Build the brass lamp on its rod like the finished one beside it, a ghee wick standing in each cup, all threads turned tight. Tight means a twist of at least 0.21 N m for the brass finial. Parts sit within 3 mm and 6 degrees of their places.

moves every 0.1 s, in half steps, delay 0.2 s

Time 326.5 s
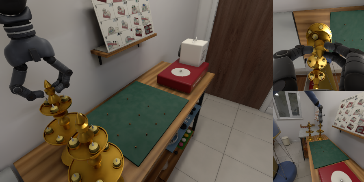C535 R432566349501600500564500577029t500473658i515525660m485525660e539432345

R502496497500404500500e496506502
R502498497500406500500e496508502
R502498497500412500500e494508501
R502496497500444500500
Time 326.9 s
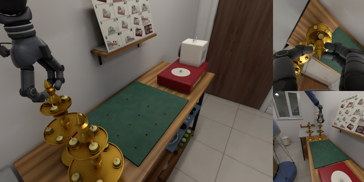C535 R432566349501600500487500599029t500473658i515525660m485525660e540431346

hold
hold
hold
Rt500505500i500495500m500496500
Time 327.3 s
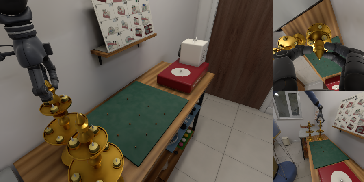C535 R432566349501600500463500593029t500473658i515525660m485525660e540431345

hold
Rt500505500m500496500
Rt500499500i500501500m500501500
Rt500500499i500499499m500499499
Rt500503498i500497499m500497499
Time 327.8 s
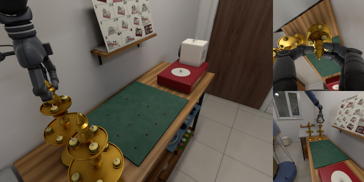C535 R432566349501600500464500593023t500477658i515521660m485522660e540431345

Rt500505497i500496498m500495498
Rt500504498
R499498497502522501500t500505499i500496499m500495499
R499498497502560501500e494534542
R499496497500588500500i500496499
R499498497498598499500t500505498i500495498m500495498
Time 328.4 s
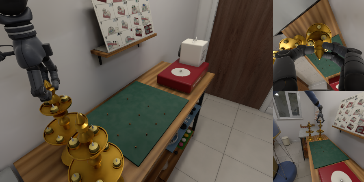C535 R432566349500600501476499597019t500478658i515520659m485521659e540431346

R498498496500600500500m500495498
R498498496500600500500
R499498497500600500500
R499498497500600500500
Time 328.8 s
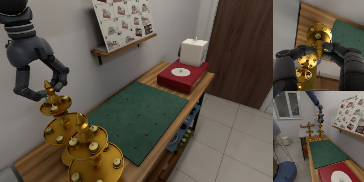C535 R432566349500600500548500588019t500479658i515519660m485520660e540439357

R499500497500600500500
R501498496500600500500
R501498496499600497500e487540520
R501500496499598497500
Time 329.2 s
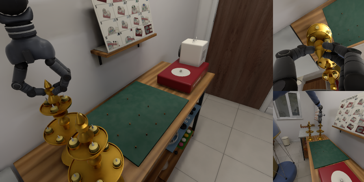C535 R432566350499600500598500520019t500479658i515519660m485520660e539449367

R501498496500600500500
R501500496500600500500e490536518
R501500496500600500500
R499498494501600498500
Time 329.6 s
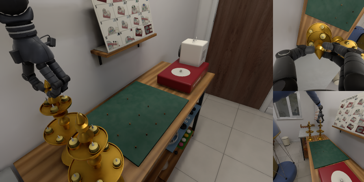C535 R432566350500600500585500447018t500479658i515519659m485520660e538456372

R501498496501600498500
R501500496500600500500e489534512
R501500496500598500500
R500500493500596500500
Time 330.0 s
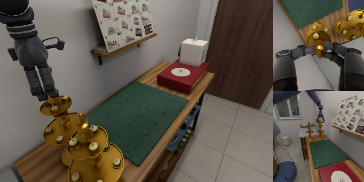C535 R432566350500600500524500403018t500479658i515519659m485520660e537463376

R500500493500596500500
R499500494500596500500e489526505
R499500494499596497500
R500498493499592497500e491512496
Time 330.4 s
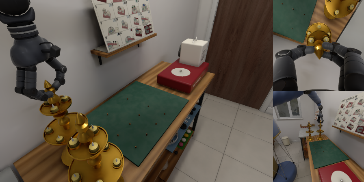C535 R433566350500600500461500408018t500478658i515519659m485519659e537468379

R499500494500592500500e494508498
R499500494500592500500e495504497
R499498494500594500500e493504496
R499500494500594500500e493504496
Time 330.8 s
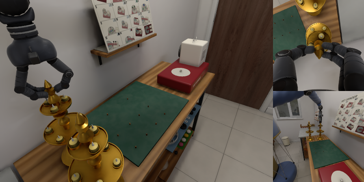C535 R433566350500600500410500456018t500478658i515518659m485519659e536470380

R499500494500594500500e493506496
R499498494500596500500e493506496
R499498494500594500500e492508497
R499500494500566500500
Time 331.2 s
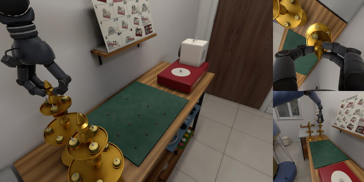C535 R433566349500600500404500527018t500478658i515518659m485519659e536470380

R499500494500528500500e493504496
hold
hold
Ri500497500m500497499
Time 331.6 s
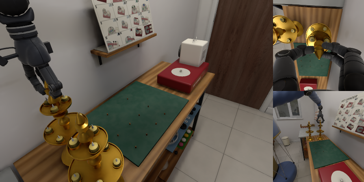C535 R433566349500600500422500562018t500478658i515518659m485519659e536470380

Rt500503499i500499500m500499500
Rt500499500i500501500m500501500
Rt500498500i500502500m500502500
Rt500497500i500503500m500503500
Rt500497500i500503500m500503500
hold
R502496497
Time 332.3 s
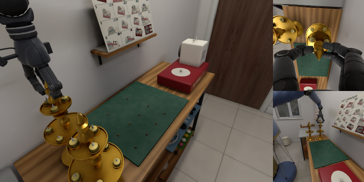C535 R432566349500600500422500562025t500475658i515521660m485522660e536470380

Ri500502500m500501500
Ri500502500m500501500
R502498497500498500500i500502500m500501500
R501498498500470500500m500501500e496486488
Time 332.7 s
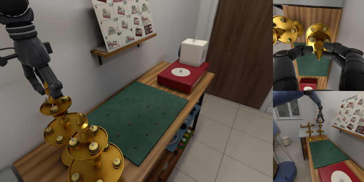C535 R433566349500600500421500562027t500473658i515523660m485523660e536470380

R501498498500432500500
R501494496502410501500e500474483
R501496498502404501500
R501496498500404500500
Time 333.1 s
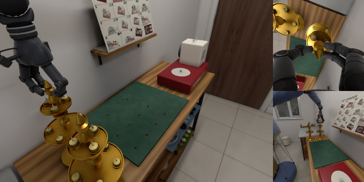C535 R433566349500600500405500532029t500473658i515525660m485524660e537467378

R501498498500402500500e498476482
R498498499500400500500
R499494497502400501500
R501498498502400501500e499474477
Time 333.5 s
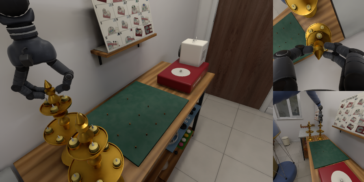C535 R433566350500600500409500459029t500473658i515525660m485525660e538461375

R501496498500400500500
R499496497500400500500
R498496499500402500500e497472472
R498498499500400500500
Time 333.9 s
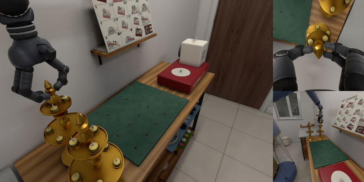C535 R432566350501600500463500407029t500473659i515525660m485525660e538454370

R499496497502400501500
R501498496502400501500e498472467
R501496496500400500500
R499496494500400500500
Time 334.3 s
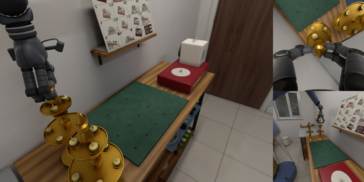C535 R432566350501600500547500412029t500473659i515525660m485525660e539444362

R499496494500400500500e496474463
R501496496499400502500
R501496496499400502500
R502498497502400501500e495478458
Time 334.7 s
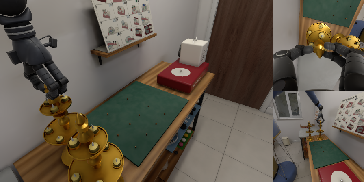C535 R432566349501600500592499460029t500473659i515525660m485525660e539439356

R501496496502404501500
R501496496500406500500e495492475
R502498497500404500500e495502494
R504498498500404500500e496506502
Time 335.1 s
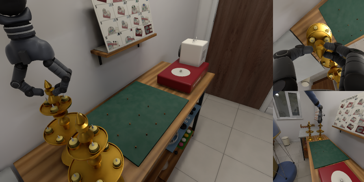C535 R432566349501600500594499533029t500473659i515525660m485525660e539433347

R502496497500406500500e495506504
R501498496500406500500e493508503
R501498496500404500500e494508501
R503498495500404500500e496508502
